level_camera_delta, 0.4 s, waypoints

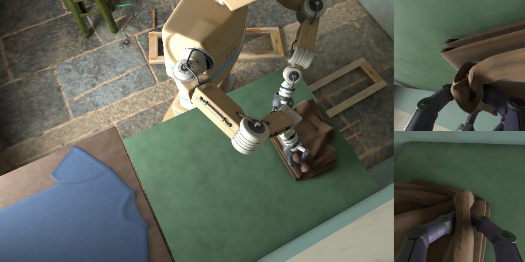R 453 1098 241, 52 74 -44, -76 16 -63, 3, tips 0 -7 145, 0 12 145. L 355 1094 396, -17 67 -72, 97 25 0, 6, tips 0 27 145, 0 4 144. Base. Camera 1159, 1 94 33, 100 -1 0

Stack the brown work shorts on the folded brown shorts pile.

R496503496502498496498t500524486i500468482 L494502496500501503494t500475491i500529478
